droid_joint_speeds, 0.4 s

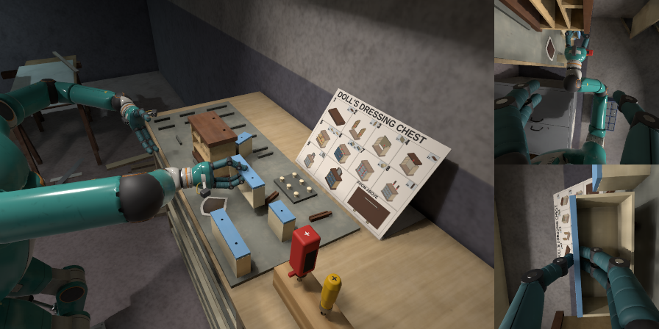R joints 116 46 -109 102 2 -94 -56, 698 -150 128, 96 -26 0, 0 0 -100, 2, tips 0 -10 145, 12 9 147, -12 10 146. L joints 54 80 -32 114 -19 34 -85, 492 117 165, 20 -97 -11, 3 -11 99, 110, tips 0 64 146, 12 -63 147, -12 -62 147. Torso joints 378. Base. Camera 392 -797 689, 36 72 -60, 89 -45 0

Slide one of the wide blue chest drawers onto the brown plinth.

[0.07, 0.04, 0.02, 0.05, 0.05, 0.00, -0.04, 1.00, 0.000, 0.000, 0.000, 0.000, 0.000, 0.000, 0.000, 0.000, 0.000, -0.01, 0.02, 0.01, 0.01, 0.00, 0.00, 0.00, 0.13, 0.000, 0.000, 0.000, 0.000, 0.000, 0.000, 0.000, 0.000, 0.000, -0.002, 0.000, 0.000, 0.000]
